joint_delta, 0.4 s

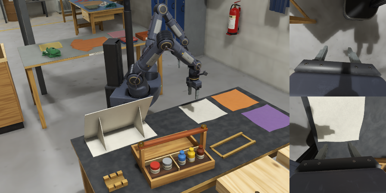R joints -5 38 14 108 -39 48 5, 431 -107 147, 0 0 -100, 66 -75 0, 66. L joints 20 13 -12 122 -24 37 -106, 314 385 147, 0 0 -100, -100 4 0, 66. Torso joints 590. Base. Camera 528 -1801 1060, -22 85 -48, 97 23 -4

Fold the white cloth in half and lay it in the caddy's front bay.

R469531512469496518488501 B502506455
